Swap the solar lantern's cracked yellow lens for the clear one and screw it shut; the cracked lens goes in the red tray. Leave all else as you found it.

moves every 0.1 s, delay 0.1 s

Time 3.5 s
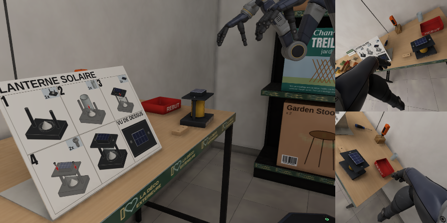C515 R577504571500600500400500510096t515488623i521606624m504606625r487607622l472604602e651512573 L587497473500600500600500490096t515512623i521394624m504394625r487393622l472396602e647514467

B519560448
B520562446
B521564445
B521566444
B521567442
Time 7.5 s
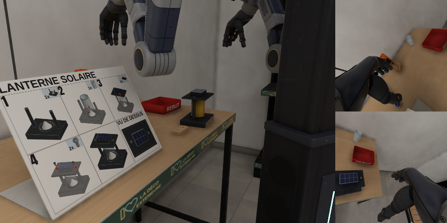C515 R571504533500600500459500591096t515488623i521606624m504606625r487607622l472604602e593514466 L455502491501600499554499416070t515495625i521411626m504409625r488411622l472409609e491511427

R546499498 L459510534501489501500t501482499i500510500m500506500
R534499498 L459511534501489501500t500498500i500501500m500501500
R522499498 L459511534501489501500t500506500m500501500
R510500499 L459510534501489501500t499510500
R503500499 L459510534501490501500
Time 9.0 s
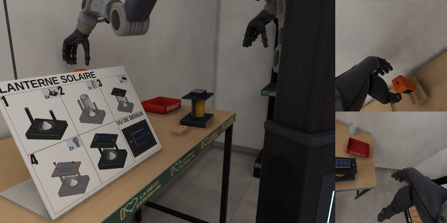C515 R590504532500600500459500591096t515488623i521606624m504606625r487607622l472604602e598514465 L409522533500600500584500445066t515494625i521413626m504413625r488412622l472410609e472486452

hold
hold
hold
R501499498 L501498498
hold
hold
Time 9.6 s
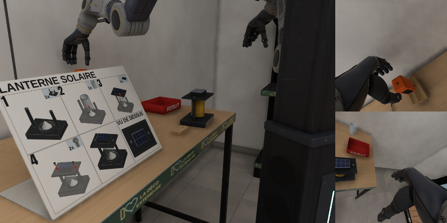C515 R590504532500600500459500591096t515488623i521606624m504606625r487607622l472604602e598514465 L409522533500600500584500445066t515494625i521413626m504413625r488412622l472410609e472486452

hold
R500499499 L500506498t500496500i500503500m500504500r500504500l500505501
L500514497500499500500i500504500m500505500r500505500
L501524497t500496500i500504500
L501531498t500496500i500501500m500501500
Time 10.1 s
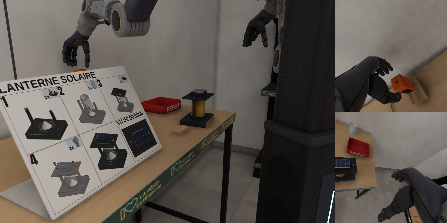C515 R590504532500600500459500591096t515488623i521606624m504606625r487607622l472604602e598514465 L409525532500600500584500446060t515491625i521415626m504416625r488416622l472414609e473487451

L501535498t501488499i500506500m500503500
L500532498t500498500i500502500m500502500r500504500l500505500
L500523499t500489498i500508499m500506499r500508500l500508500
L501514499t499497500i500505500m500505500r500505500l500503500
L501505499i500505500m500505500r500505500l500503500
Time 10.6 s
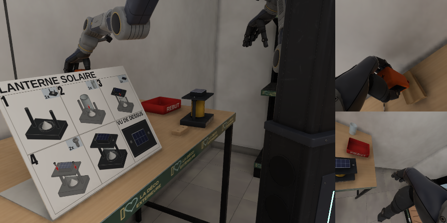C515 R590504532500600500459500591096t515488623i521606624m504606625r487607622l472604602e598514465 L409542532500600500584500446046t515482624i521421625m504421625r488421622l472420610e473488450

L501501498t500505501i500505500m500504500r500505500l500503500
Li500499500m500505500r500505500
Li500498500m500505500r500505500l500503500
Lt500498500i500501500m499500500r500504500l500504500
Lt501485498i500509499m500502499l500506500
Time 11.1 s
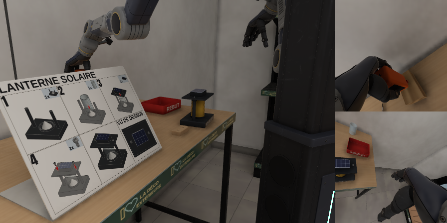C515 R590504532500600500459500591096t515488623i521606624m504606625r487607622l472604602e598514465 L409544532500600500584500446043t515484625i521425625m504428625r488429622l472424610e473488450

Lt502473493i500515497m500505498
Lt503468490i499517496m501509497
hold
Lt502470491i499520495m500512497r500502500l500502500
hold
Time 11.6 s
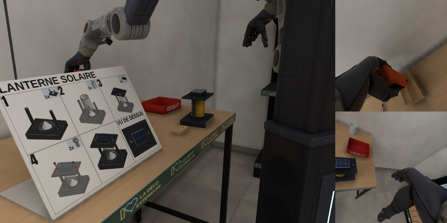C515 R590504532500600500459500591096t515488623i521606624m504606625r487607622l472604602e598514465 L409544532500600500584500446036t515478624i521427625m504427625r488432622l472430610e473488450

hold
hold
L501498499
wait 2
L500490498
L500481498
L501468499
L502459498
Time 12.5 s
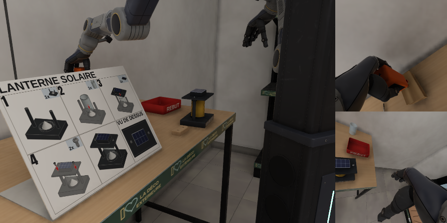C515 R590504532500600500459500591096t515488623i521606624m504606625r487607622l472604602e598514465 L409540532500600500584500446036t515478624i521427625m504427625r488434622l472432610e473489450

L503455498500501500500
L508457498500503500500
L522465496500508500500
L537476494500513500500
L547485494500516500500
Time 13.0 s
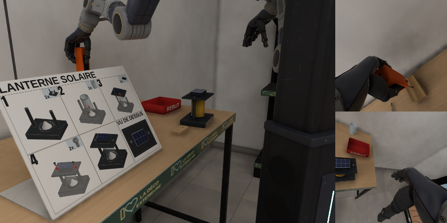C515 R590504532500600500459500591096t515488623i521606624m504606625r487607622l472604602e598514465 L414520531500600501581501441036t515478624i521427626m504427625r488434622l472432610e475489450

L550489493500517500500
L551492493499518500500
L551493493499518499500
L551493494500518499500
L551493494500518500500
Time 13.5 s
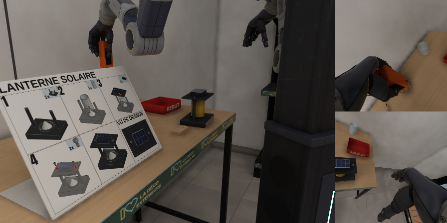C515 R590504532500600500459500591096t515488623i521606624m504606625r487607622l472604602e598514465 L440514528499600500559501419036t515478624i521427626m504427625r488434622l472432610e484500444

L550493493499518500500
L551493493499518499500
L551493493500519499500
L550493493500518499500
L550492493500518500500
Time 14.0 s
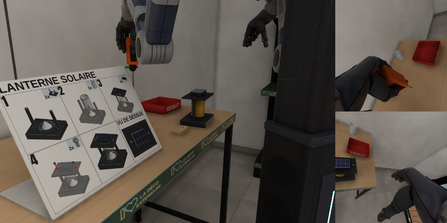C515 R590504532500600500459500591096t515488623i521606624m504606625r487607622l472604602e598514465 L467511524500600500528501404036t515478624i521427626m504427625r488434622l472432610e490505439

L551492493500518500500
L550493493499518499500
L550493493499518499500
L550492494500518500500
L550492493500517500500
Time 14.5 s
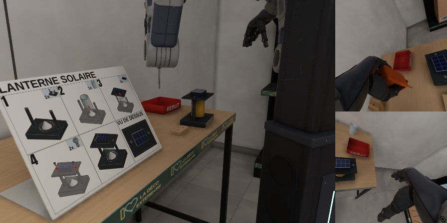C515 R590504532500600500459500591096t515488623i521606624m504606625r487607622l472604602e598514465 L494507520500600500495500400036t515478624i521427626m504427625r488434622l472432610e495507437

L549492493500517499500
L549493493500518499500
L546498493500517500500
L541504494500515500500
L525510496500509499500
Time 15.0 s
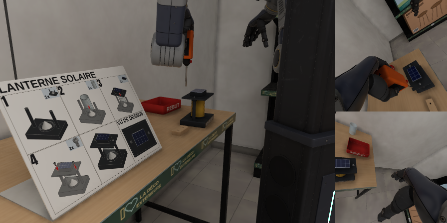C515 R590504532500600500459500591096t515488623i521606624m504606625r487607622l472604602e598514465 L521505517499600500462500407036t515478624i521427626m504427625r488434622l472432610e500506439

L508514497
L499509498
L498502498
hold
hold
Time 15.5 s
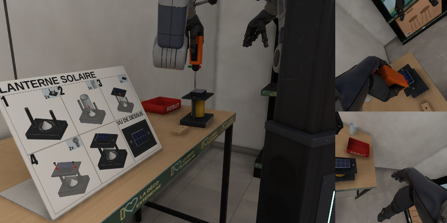C515 R590504532500600500459500591096t515488623i521606624m504606625r487607622l472604602e598514465 L527510516500600500455500411036t515478624i521427626m504427625r488434622l472432610e501508436

hold
hold
hold
L498499498
hold
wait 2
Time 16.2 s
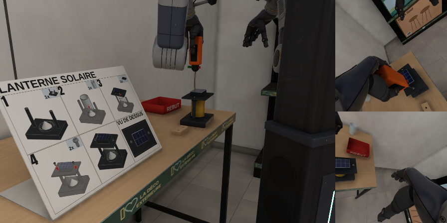C515 R590504532500600500459500591096t515488623i521606624m504606625r487607622l472604602e598514465 L527510516500600500455500411036t515478624i521427626m504427625r488434622l472432610e501508436

L500502499
L500505500
L500506500t501470491m501512496
L499505499
L499505498
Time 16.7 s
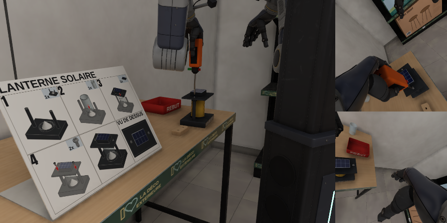C515 R590504532500600500459500591096t515488623i521606624m504606625r487607622l472604602e598514465 L527512516500600500455500411036t514478624i521428625m504427625r488434622l472432610e501509435

L500505498
L500506498
L500505498
L500505498
L499508498
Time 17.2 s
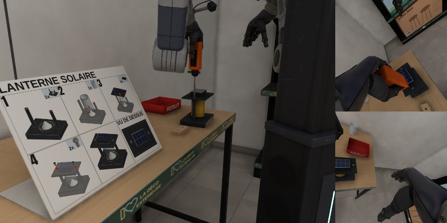C515 R590504532500600500459500591096t515488623i521606624m504606625r487607622l472604602e598514465 L527515516500600500455500411036t514479624i521428625m504427625r488434622l472432610e501510433

hold
Lt506470491i500519495
hold
hold
L500508498
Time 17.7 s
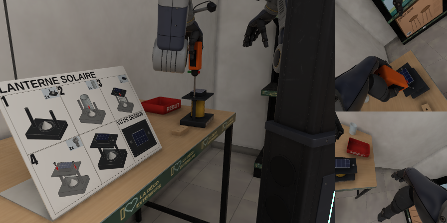C515 R590504532500600500459500591096t515488623i521606624m504606625r487607622l472604602e598514465 L527515516500600501455501411036t513478624i522428625m504427625r488434622l472432610e501510433

hold
hold
L500509497
hold
Lt506470491
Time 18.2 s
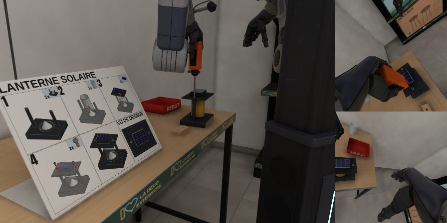C515 R590504531500600500459500591096t515488623i521606624m504606625r487607622l472604602e598514465 L527515516500600501455501411036t513478624i522428625m504427625r488434622l472432610e501510433

hold
Lt504468489i499518495m500510497
hold
hold
hold
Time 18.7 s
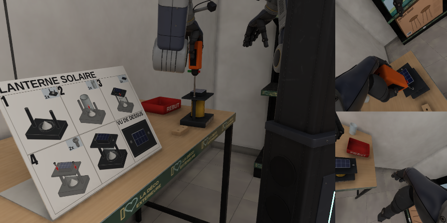C515 R590504532500600500459500591096t515488623i521606624m504606625r487607622l472604602e598514465 L527515517500600501455501411036t513477624i522427625m504426625r488434622l472432610e501510433

hold
L500510497
hold
hold
hold
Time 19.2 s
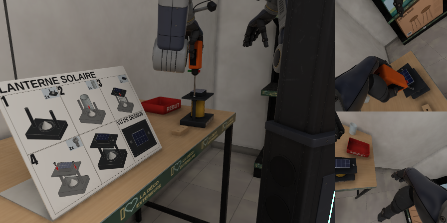C515 R590504532500600500459500591096t515488623i521606624m504606625r487607622l472604602e598514465 L527514517500600502455502411036t512477623i522427625m504425625r488434622l472432610e501509433

hold
hold
hold
hold
L499511497
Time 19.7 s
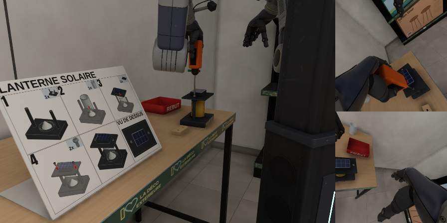C515 R590504532500600500459500591096t515488623i521606624m504606625r487607622l472604602e598514465 L527514517500600502455502411036t512477623i522427625m504425625r488434622l472432610e501509434

hold
hold
hold
hold
hold
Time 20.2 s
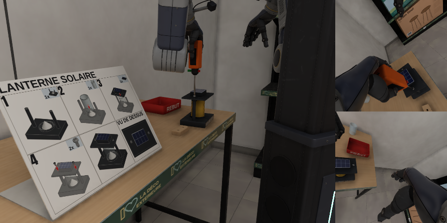C515 R590504532500600500459500591096t515488623i521606624m504606625r487607622l472604602e598514465 L527514517500600502455502411036t512477623i522427625m504425625r488434622l472432610e501509434

hold
hold
hold
hold
hold
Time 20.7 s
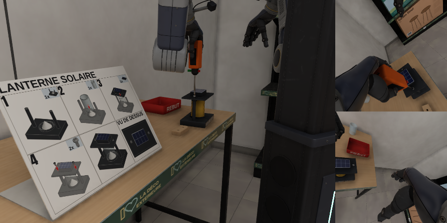C515 R590504532500600500459500591096t515488623i521606624m504606625r487607622l472604602e598514465 L527514517500600502455502411036t512477623i522427625m504425625r488434622l472432610e501509434

hold
hold
L500509497
hold
L500509497
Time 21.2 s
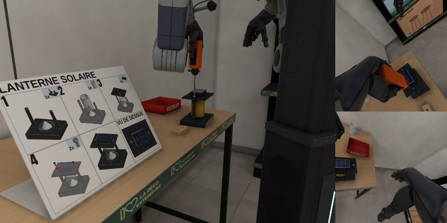C515 R590504532500600500459500591096t515488623i521606624m504606625r487607622l472604602e598514465 L527514517500600501455501411036t512477623i522427625m504425625r488434622l472432610e501509434

hold
hold
hold
hold
hold
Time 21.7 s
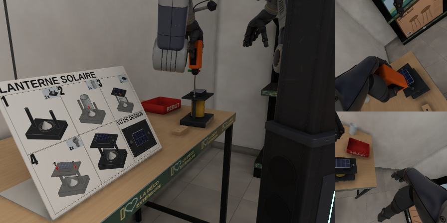C515 R590504532500600500459500591096t515488623i521606624m504606625r487607622l472604602e598514465 L527514517500600501455501411036t512477623i522427625m504425625r488434622l472432610e501509434

L499502497
L499494497
L500483499
L502472502500501500500
L507474512501505500500
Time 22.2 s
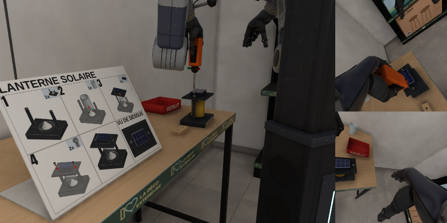C515 R590504532500600500459500591096t515488623i521606624m504606625r487607622l472604602e598514465 L527510517500600500455500411036t513477624i522427626m504426625r488434622l472432610e501508436

L512482525500509500500
L516489536500511500500
L517495542501512500500
L517503541501512500500
L515509535501511499500
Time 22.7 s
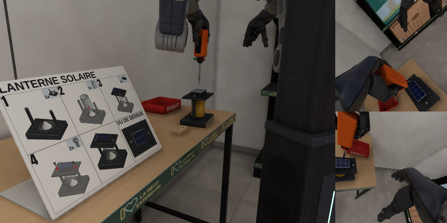C515 R590504532500600500459500591096t515488623i521606624m504606625r487607622l472604602e598514465 L535504534500600500439500420036t513477624i522427626m504426625r488434622l472432610e502496451

L508512519501507499500t503470490
L502512504
L499508498
hold
hold
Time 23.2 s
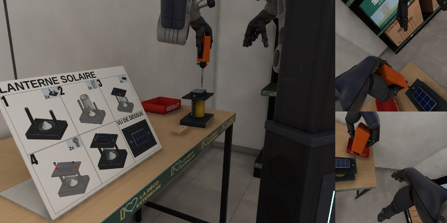C515 R590504532500600500459500591096t515488623i521606624m504606625r487607622l472604602e598514465 L538509542500600500433500426036t513477623i522427626m504426625r488434622l472432610e504491456

hold
L501504499501500500500
L502508499
L502508498
L500505498
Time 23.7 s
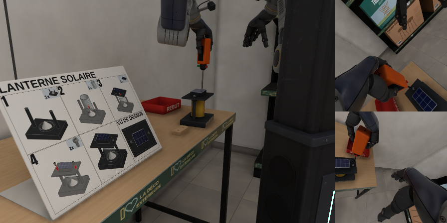C515 R590504532500600500459500591096t515488623i521606624m504606625r487607622l472604602e598514465 L539512542500600501433501426036t513477623i522427626m504426625r488434622l472432610e504492455

L499505498
L499505498
L500505498
L500505498
L499507498
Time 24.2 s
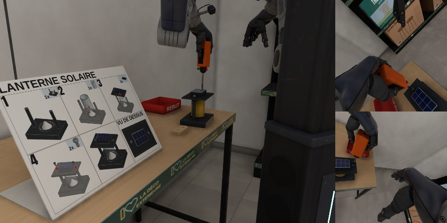C515 R590504532500600500459500591096t515488623i521606624m504606625r487607622l472604602e598514465 L539515542501600501433501426036t512477623i522427626m504426625r488434622l472432610e504493454

L499509498
L499510498
hold
hold
hold
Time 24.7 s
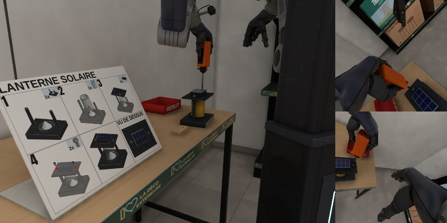C515 R590504531500600500459500591096t515488623i521606624m504606625r487607622l472604602e598514465 L539515542501600502433502426036t510477623i522427625m504425625r488434622l472432610e504493454

hold
hold
hold
hold
hold
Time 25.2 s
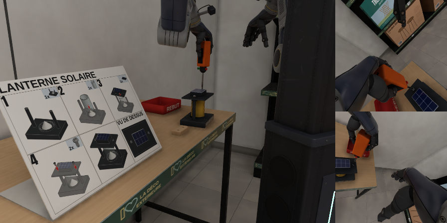C515 R590504531500600500459500591096t515488623i521606624m504606625r487607622l472604602e598514465 L539515542501600502433502426036t510477623i522427625m504425625r488434622l472432610e504493454

hold
hold
Lt508471491m500513497
hold
hold
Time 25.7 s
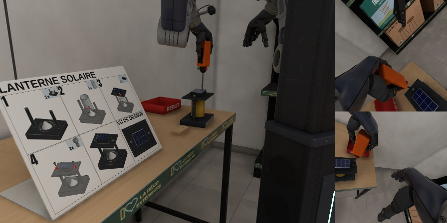C515 R590504532500600500459500591096t515488623i521606624m504606625r487607622l472604602e598514465 L539515542501600502433502426036t511477623i522427625m504425625r488434622l472432610e504493454

L499510497
hold
hold
hold
hold
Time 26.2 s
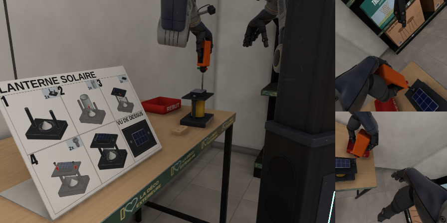C515 R590504532500600500459500591096t515488623i521606624m504606625r487607622l472604602e598514465 L539515543501600502433502426036t512477623i522427625m504425625r488434622l472432610e504493455

hold
L499511496
hold
hold
hold
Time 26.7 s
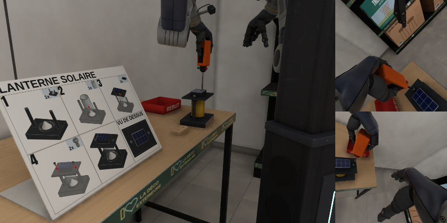C515 R590504532500600500459500591096t515488623i521606624m504606625r487607622l472604602e598514465 L539514542501600502433502426036t512477623i522427625m504425625r488434622l472432610e504493455

hold
hold
hold
hold
hold
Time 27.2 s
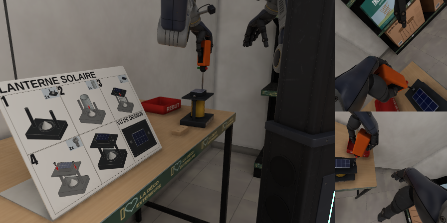C515 R590504531500600500459500591096t515488623i521606624m504606625r487607622l472604602e598514465 L539514542501600502433502426036t512477623i522427625m504425625r488434622l472432610e504493455

hold
L499511496
hold
hold
hold
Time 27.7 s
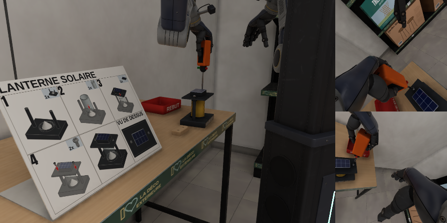C515 R590504532500600500459500591096t515488623i521606624m504606625r487607622l472604602e598514465 L539514542501600502433502426036t512477623i522427625m504425625r488434622l472432610e504493455

hold
L500510497
hold
L499509497
hold
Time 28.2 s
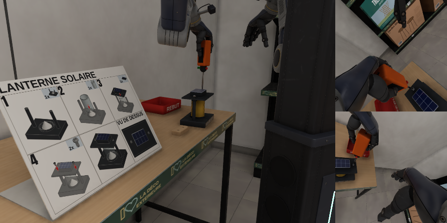C515 R590504532500600500459500591096t515488623i521606624m504606625r487607622l472604602e598514465 L539514542501600502433502426036t512477623i522427625m504425625r488434622l472432610e504493455

hold
hold
hold
hold
hold
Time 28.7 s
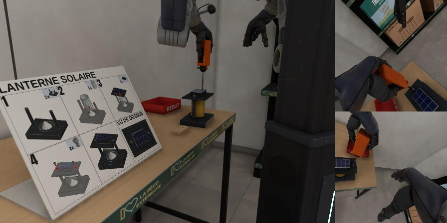C515 R590504532500600500459500591096t515488623i521606624m504606625r487607622l472604602e598514465 L539514542501600502433502426036t512477623i522427625m504425625r488434622l472432610e504493455

hold
hold
R492501499498499502500t500502501i500498501m500498500r500498500l500498501 L499502497
R482502499496497504500t500505501i500495501m500495500r500495500l500497502 L499494496
R468503498494495507500t500504501m500495500r500495500 L498482497t504470490m500512497
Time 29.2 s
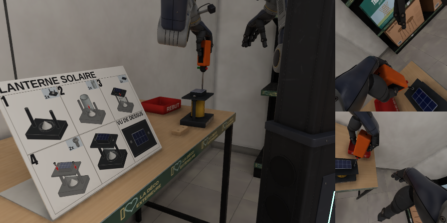C515 R588505532498600498458501591096t515489623i521604625m504605625r488605622l472603603e598514465 L539514542500600501433501426036t513477624i522427626m504426626r488434622l472432610e504493455

R457503496491493510500t500503501m500499500r500496500l500498501 L495472496
R451504495490492512500t500508502i500497501m500499501l500498501 L482475489500498500500
R449505495489492512500t500502500i500499500m500498500 L468485482500496500500
R448505496489492512500t500505501i500497501 L458493478500495500500
R448505496490491512500t500511502i500494501m500496500 L454497477500495500500
